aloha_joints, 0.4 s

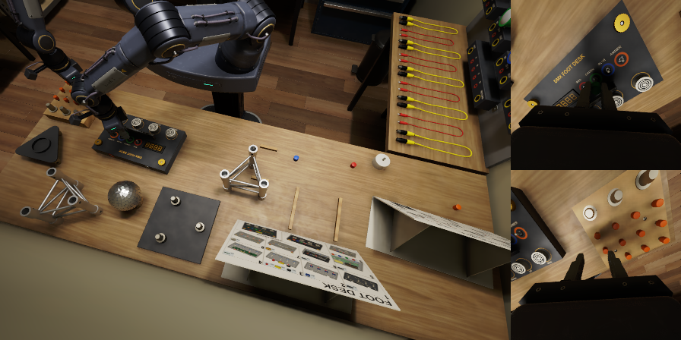R joints 30 24 -8 121 -29 26 12, 312 -399 112, -1 0 -100, -40 -92 0, 44. L joints -32 78 19 69 -42 57 21, 430 -186 85, 0 0 -100, -75 -66 0, 18. Torso joints 578. Base. Camera 781 373 858, -39 -7 -92, -25 97 3
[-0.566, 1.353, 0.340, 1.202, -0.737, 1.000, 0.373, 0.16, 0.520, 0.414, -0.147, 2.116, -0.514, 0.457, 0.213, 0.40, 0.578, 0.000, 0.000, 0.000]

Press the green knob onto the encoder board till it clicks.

[-0.563, 1.388, 0.325, 1.192, -0.747, 0.969, 0.374, 0.00, 0.520, 0.413, -0.147, 2.116, -0.514, 0.457, 0.213, 0.40, 0.578, 0.000, 0.000, 0.000]
